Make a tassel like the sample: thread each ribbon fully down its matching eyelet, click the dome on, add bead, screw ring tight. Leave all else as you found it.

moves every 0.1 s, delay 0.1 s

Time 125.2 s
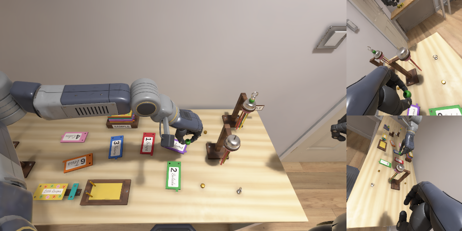C549 R616589302500600499409500542006t518532606i518562608m507543574r490540566l479539560e630572228 L519611318499600500403499474006t515468624i515439625m507455562r490458556l478459551e414553304 E500549

L540467498e539483514
L542471498e542484512
L544476498e544488510
L544485498e545494508
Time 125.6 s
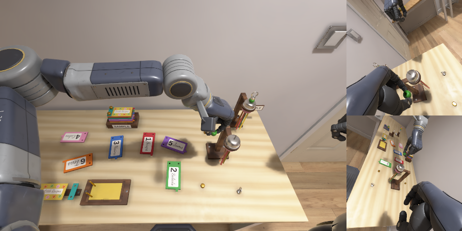C549 R616589302500600500409500542006t518532606i518562608m507543574r490540566l479539560e629572228 L538598317499600500403499474006t515468624i515439625m507455562r490458556l478459551e432546311 E500549

L541494499e542498505
L527504499e528504503
L513509499e514507502
L503507499e505505501
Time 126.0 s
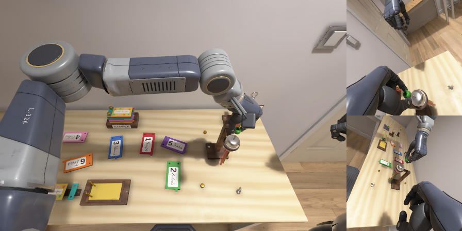C549 R616589302500600499409500542006t518532606i518562608m507543574r490540566l479539560e629572228 L553597317499600500403499474006t515468624i515439625m507455562r490458556l478459551e448544313 E500549

L499503500e501501500
hold
L499499499
hold
